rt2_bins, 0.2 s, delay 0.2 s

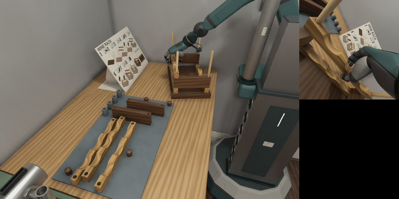R 47 565 905, 23 15 -96, -33 94 7, 37, tips 15 21 125, 21 72 125, 4 73 126. Base. Camera -968 358 1403, 75 27 -60, 32 -95 -3

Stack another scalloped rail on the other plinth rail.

0 128 128 156 128 128 128 159 128 128 128 128 128 128 128 128 128 128 128 128
